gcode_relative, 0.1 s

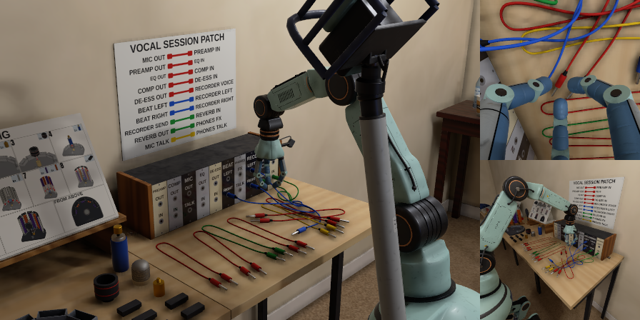R 498 -84 109, -1 -1 -100, -77 63 0, 22, tips 0 -19 146, 16 10 146, -16 10 146. Base. Camera -596 1187 782, 65 -68 -33, -72 -69 0

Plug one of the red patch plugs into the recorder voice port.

G91 G1 X0.5 Y2.6 Z-14.7 A0.1 B0.2 C4.3 S22.2
